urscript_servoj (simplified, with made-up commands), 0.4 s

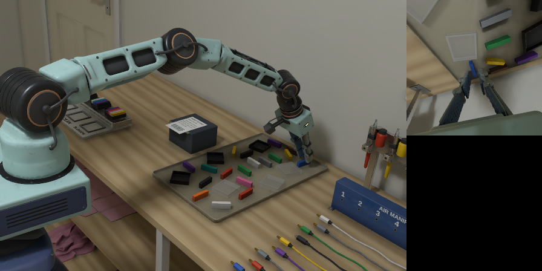R joints -11 80 -35 42 48 39 -20, 839 -16 807, 46 -1 -89, 1 100 0, 22. Torso joints 368. Base. Camera -236 -904 1533, 54 71 -45, 81 -58 6
servoj([-0.1836, 1.3980, -0.6073, 0.7352, 0.8372, 0.6871, -0.3434])
rq_move(215)
set_torso([0.368])
set_base([0.000, 0.000, 0.0000])

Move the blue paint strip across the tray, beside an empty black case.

servoj([-0.1803, 1.4123, -0.6040, 0.7247, 0.8372, 0.6807, -0.3415])
